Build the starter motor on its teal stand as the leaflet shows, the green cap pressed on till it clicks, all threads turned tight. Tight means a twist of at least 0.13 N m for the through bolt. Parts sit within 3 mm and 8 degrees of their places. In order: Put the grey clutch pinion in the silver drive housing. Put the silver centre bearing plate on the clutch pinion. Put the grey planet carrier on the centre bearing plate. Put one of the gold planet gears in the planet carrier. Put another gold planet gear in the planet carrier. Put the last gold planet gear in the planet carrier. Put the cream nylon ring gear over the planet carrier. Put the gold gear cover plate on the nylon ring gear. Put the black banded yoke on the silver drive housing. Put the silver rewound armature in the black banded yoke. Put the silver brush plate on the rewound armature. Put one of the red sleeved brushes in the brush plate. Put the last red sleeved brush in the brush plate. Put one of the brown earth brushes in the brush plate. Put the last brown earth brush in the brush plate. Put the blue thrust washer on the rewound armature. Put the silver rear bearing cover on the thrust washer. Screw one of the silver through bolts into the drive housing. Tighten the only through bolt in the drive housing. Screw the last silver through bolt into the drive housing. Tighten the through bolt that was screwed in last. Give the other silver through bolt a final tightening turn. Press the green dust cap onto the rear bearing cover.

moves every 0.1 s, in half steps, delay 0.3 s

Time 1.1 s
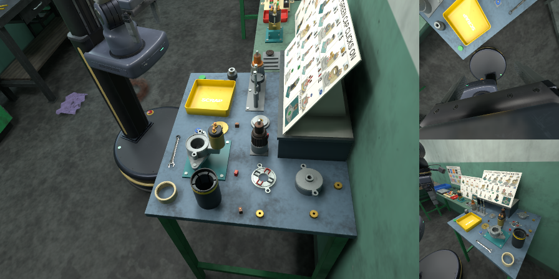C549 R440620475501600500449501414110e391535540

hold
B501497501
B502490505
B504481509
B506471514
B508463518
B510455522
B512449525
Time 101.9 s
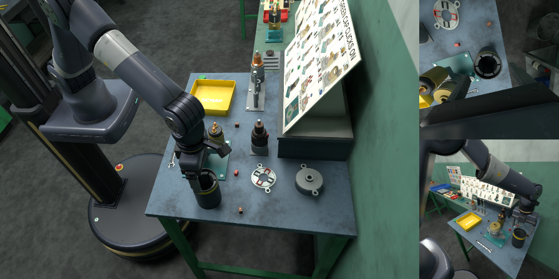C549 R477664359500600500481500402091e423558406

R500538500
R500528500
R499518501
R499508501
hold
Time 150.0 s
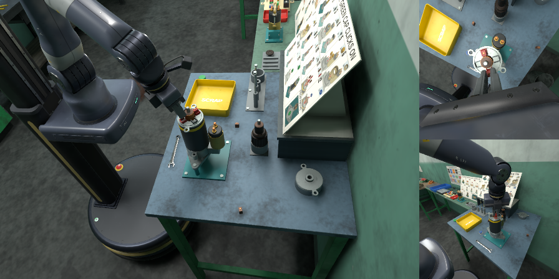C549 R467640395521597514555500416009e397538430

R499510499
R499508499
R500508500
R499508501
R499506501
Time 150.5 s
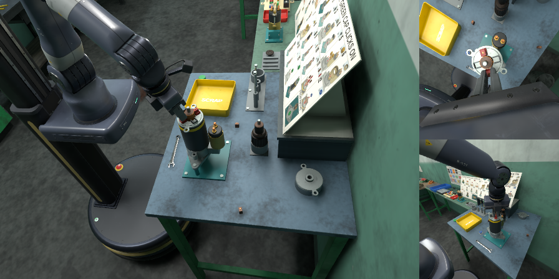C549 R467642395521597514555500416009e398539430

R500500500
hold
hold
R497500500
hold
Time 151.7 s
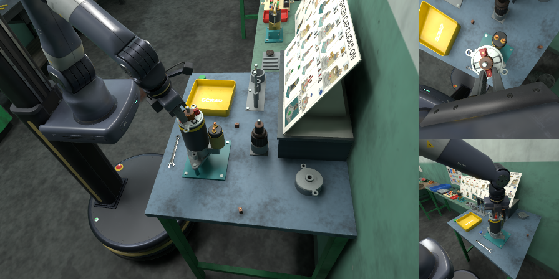C549 R467644395521597514555500416016e398539429

hold
hold
R499486499
R499472499500502500500
R497454500499508501500
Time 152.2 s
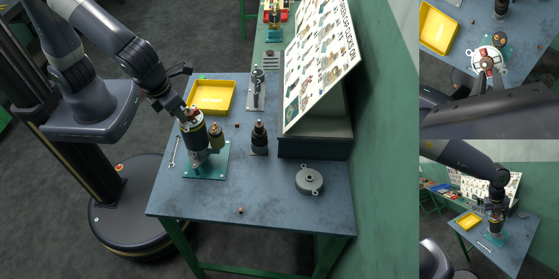C549 R467643395521597513555500416016e398539429

R499444501497512503500
R517454517497516503500
R538470533499520504508
R558488550497522506500
R569502558496524507500
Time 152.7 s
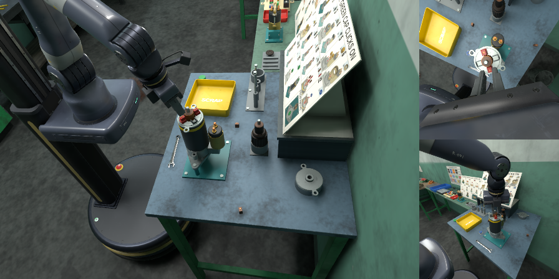C549 R467634395520597512550500414016e394538433

R563522555497524509500
R551538546499524507500
R542554537499524504500
R539568537499524504500
R539578537499524507500
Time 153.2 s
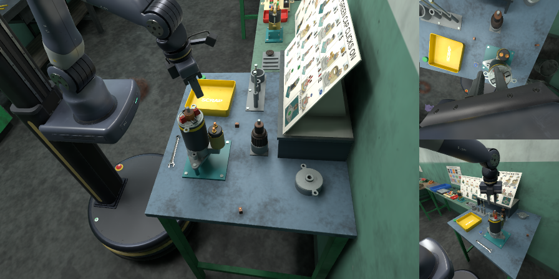C549 R482633408516599505531500405024e401539435

R542582537499526507500
R542588537499528507500
R539588537502528507500
R536590535502530507500
R533590532502528507500
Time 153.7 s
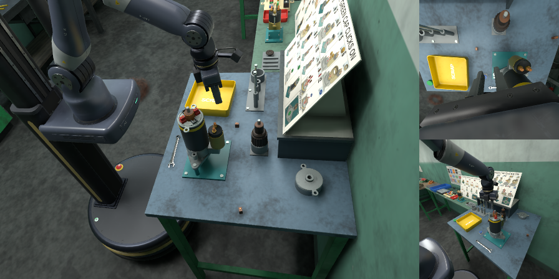C549 R493652419509600500508500400024e419546435

R529586528500524506500
R522578521502520504500
R512556514
R503534506500504500500
R500514500
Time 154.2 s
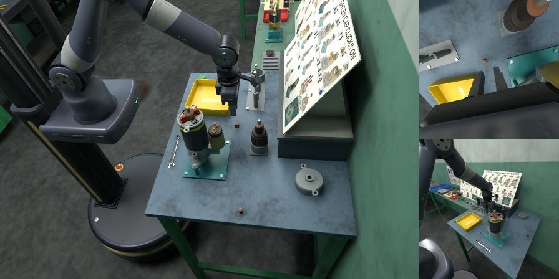C549 R503675428502600500484500401024e440561437

hold
R499498499
hold
hold
hold
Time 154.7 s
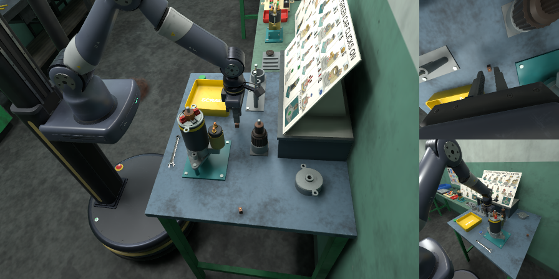C549 R505687430500600500476500403024e446567437

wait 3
R497506500
R499516501
R499528501
R497534500501502501500
R497530500
R499520499
R497510500
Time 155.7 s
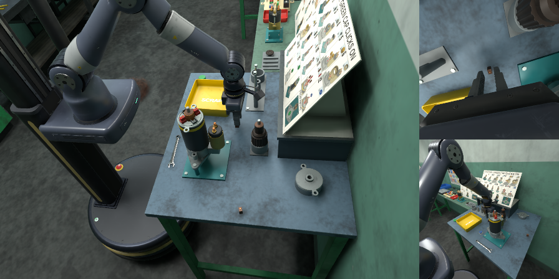C549 R505691431500600500476500403024e447569437

R497502500
hold
R499498499500500500484
hold
hold
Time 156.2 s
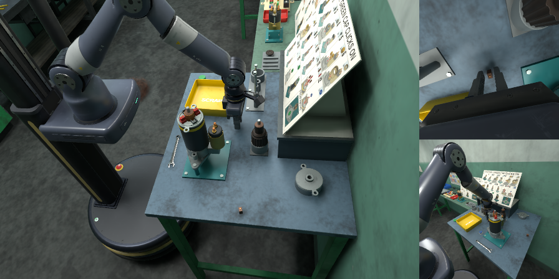C549 R505695431500600500475500403024e450572436

hold
hold
R497500500501500499497
hold
hold
hold
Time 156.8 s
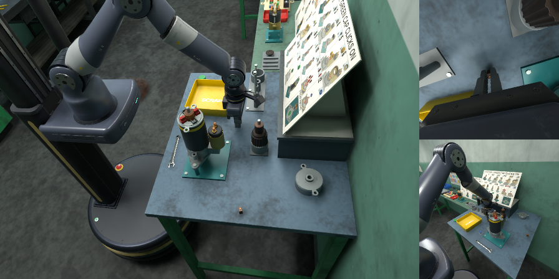C549 R505695430500600500475500403009e450572436

R499486499500502500500
R497470497500506500500
R491444492499512499500
R485424483499518499500
R480408475500522500500
R474404469500524500500
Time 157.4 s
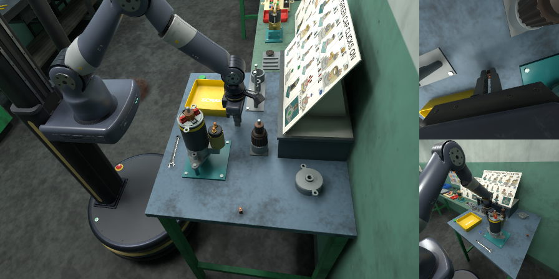C549 R505692430500600501473501404009e448570436

R471404464500526500500
R468404461500526500500
R467406460499524501500
R465408458500524503500
R464410454501526501500
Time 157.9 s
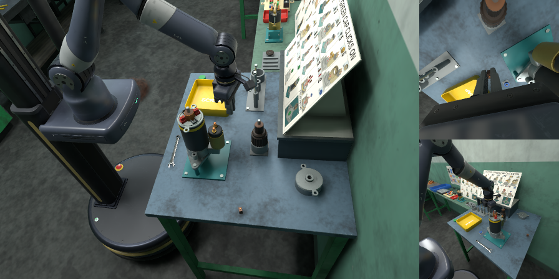C549 R500669423501600500454501411009e434556435

R462414453500526500500
R462418456500524500500
R464424457500522500500
R461436454499522501500
R461450451499520501500
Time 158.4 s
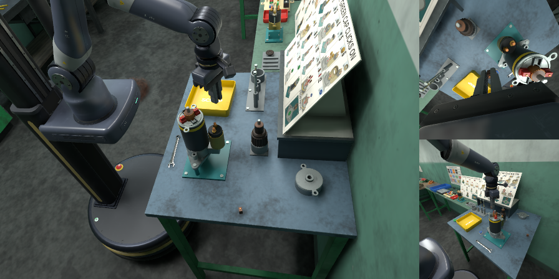C549 R490644411500600500434501425009e418546433

R459468450500518500500
R461486451500514500500
R471514464499510501500
R483536481499508501500
R491540492
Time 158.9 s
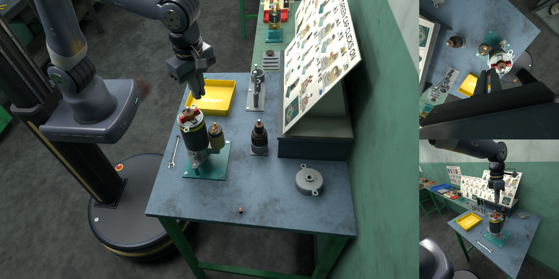C549 R480628398501600500421501439009e407541432

R497530497500500500500
R499516499
hold
hold
hold
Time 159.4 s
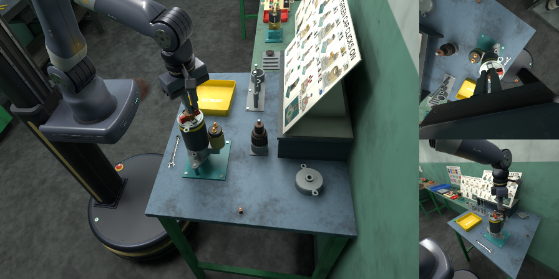C549 R476635393500600500417500444009e407542429

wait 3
R497502500
R497506500
R497508500
R497510500
R497510500
R499510499
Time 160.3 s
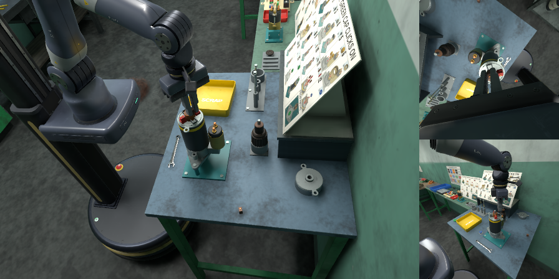C549 R476636393500600500417500444009e407542429

R500510500
R500510500
R499510501
R497510500
R497510500
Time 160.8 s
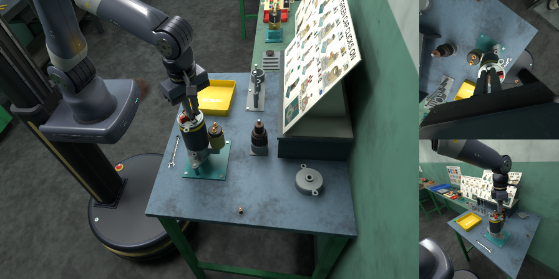C549 R476639393500600500417500444009e408542428

R499508499
R500508500
R499510501
R499510501
R499508499
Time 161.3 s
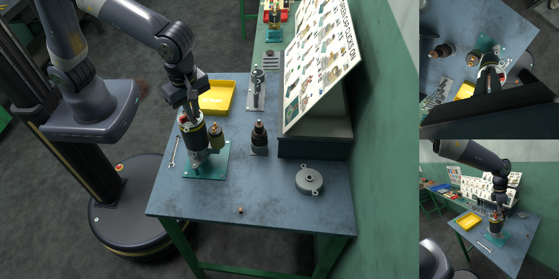C549 R475642393500600500417500444009e409543428

R499500499
hold
hold
hold
hold
hold
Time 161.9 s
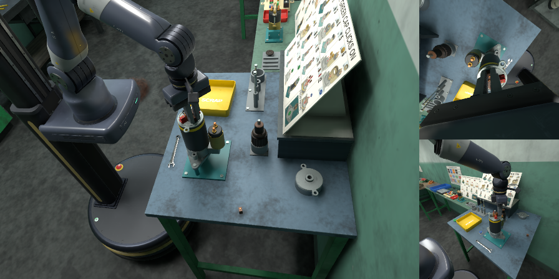C549 R475644393500600500417500444009e410543427

R500500500500500500507
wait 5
R497486500
R497472500
R499454499500504500500
R501444496500508500500
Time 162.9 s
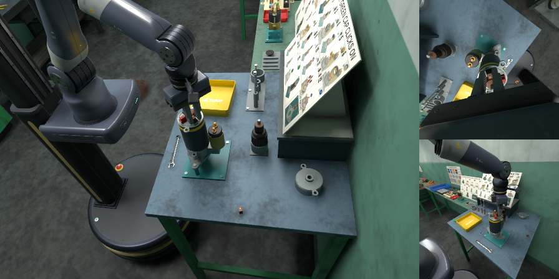C549 R476644393500600500417500444016e410543427

R504452490500508500500
R508470483500508500508
R516498469500510500500
R524524454500512500500
R530550446500514500500
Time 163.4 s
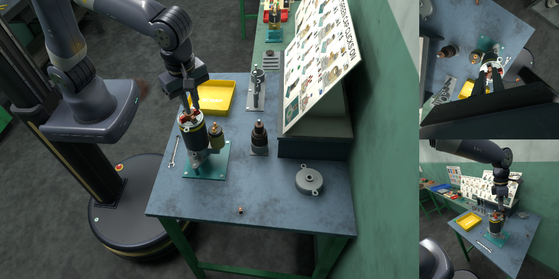C549 R476633392500600500415500447016e407542429

R533566443500516500500
R533572443499518499500
R531576441499518499500
R531576441499518499500
R533576443499520499500
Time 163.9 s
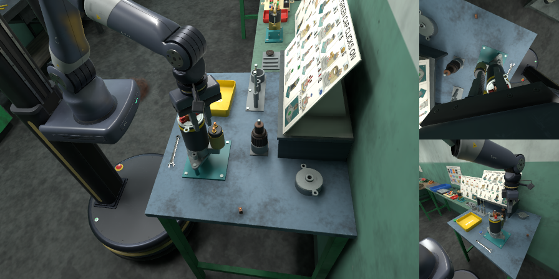C549 R483641380500600501409500458024e417548420

R531574444499518499500
R531574444500518500500
R531576441499518499500
R530576446499518499500
R526570453499516499500
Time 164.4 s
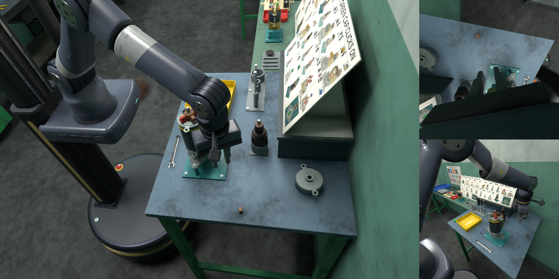C549 R492662364500600500403500475024e431563407

R520562461499512499500
R512546476
R505530491
R500512500
hold
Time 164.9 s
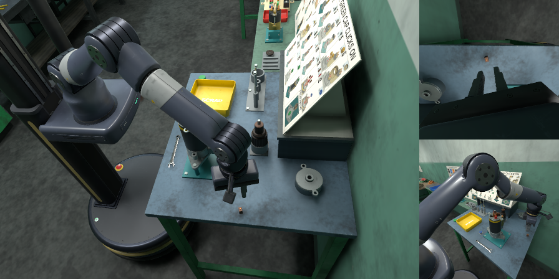C549 R500682350500600500401500490024e440583396

hold
hold
hold
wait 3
R499506499500502500500
R497516497
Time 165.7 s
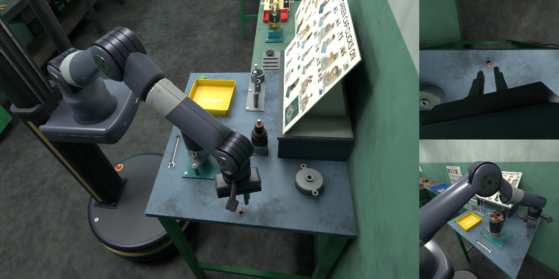C549 R501686349500600500400500490024e442587394

R496528496500502500500
R497534494500502500500
R500530497500502500500
R499520501
R499508501
R497502500
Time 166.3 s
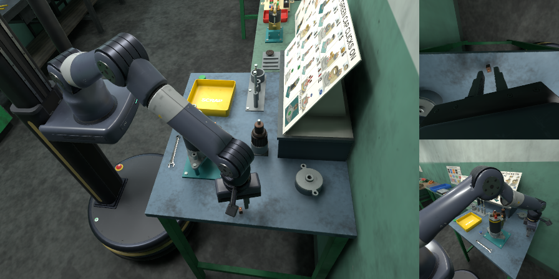C549 R500692348500600500400500492024e443590393

hold
R499500501500500500484
hold
hold
hold
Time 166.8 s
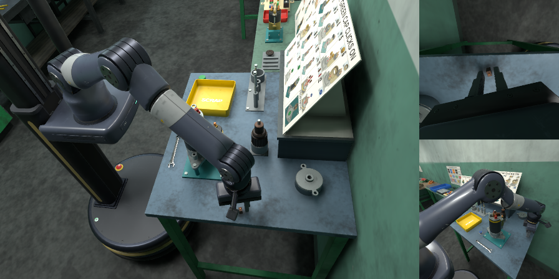C549 R500695348500600500400500493024e443592392

hold
hold
R497498500500500500497
hold
hold
R499498501
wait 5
R497496503
hold
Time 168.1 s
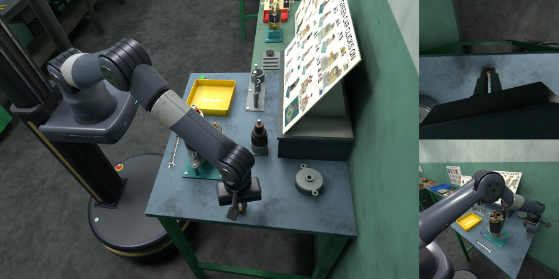C549 R500695348500600500400500493009e443593392

hold
hold
R497486500
R496468504500496500500
R490444516500492500500
R482426530500488500500
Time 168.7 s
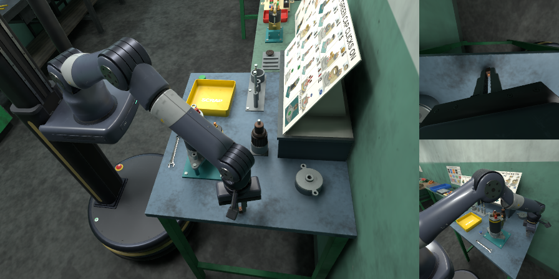C549 R500695348500600500400500493009e443592393

R474414544500486500500
R467412554500484500500
R464412557500482500500
R464412557500484500500
R465412560501484501500
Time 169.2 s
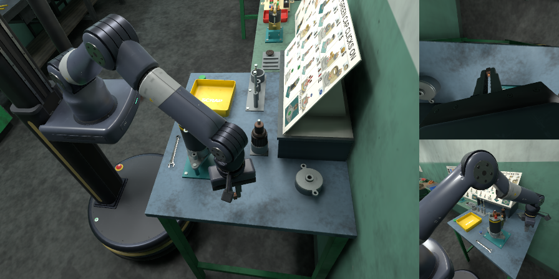C549 R497680354500600500401500484009e438578398

R465410560501482501500
R466412559501484501500
R465412560500484500500
R463412559500484500500
R465414560501484501500
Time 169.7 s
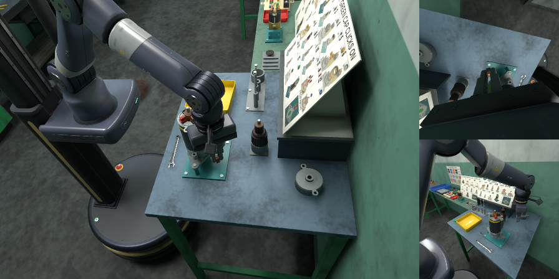C549 R488656370500600500405500468009e426557412

R466424559501484501500
R466438559501486501500
R459460569501486501500
R455484576501486501500
R462514563500488500500
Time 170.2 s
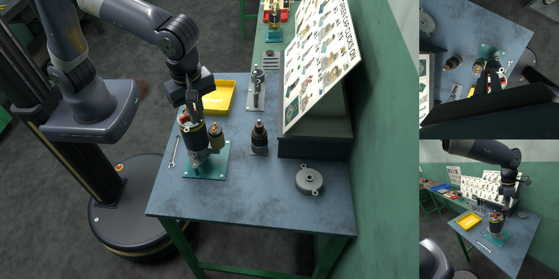C549 R479633386500600499411500454009e410543426

R474536544500492500500
R486538523
R496530507
R497518500
hold
